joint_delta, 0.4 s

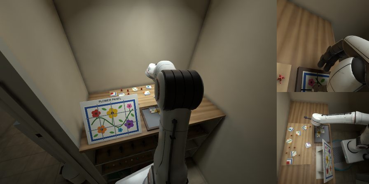R joints 23 15 101 -64 90 87, 481 -321 954, 0 0 -100, -53 -84 0, 47, tips 21 32 176, 33 100 178, 9 100 178, -14 57 94, -31 56 84. Torso joints 438. Base. Camera 21 122 1517, 72 -30 -62, -39 -92 0

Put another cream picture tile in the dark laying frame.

R506443570532271381501t500500500i500500500m500500500r500500500l500500500 B500500500
